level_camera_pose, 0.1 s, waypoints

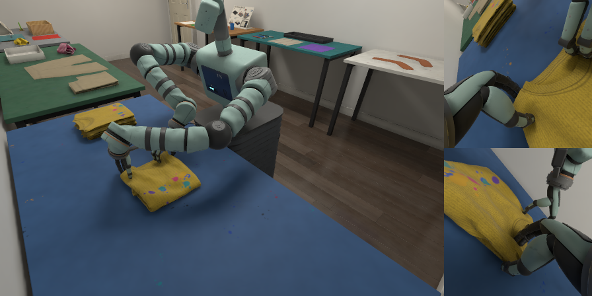R -216 562 737, -11 99 -10, -74 -14 -65, 43, tips 13 11 104, 18 67 105, 3 67 105. L -335 560 648, 9 99 -12, 66 -15 -74, 43, tips 12 -12 104, 18 -67 105, 4 -67 106. Base. Camera 582, 0 57 82, 100 0 0
R446641434489599490426486435043t500500500i500500500m500500500 L416640412509599488566485426043t500500500i500500500m500500500 B500500500

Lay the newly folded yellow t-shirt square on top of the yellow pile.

R446643434490599490425486435043m500499500 L416643412509599488566485426043m500500499
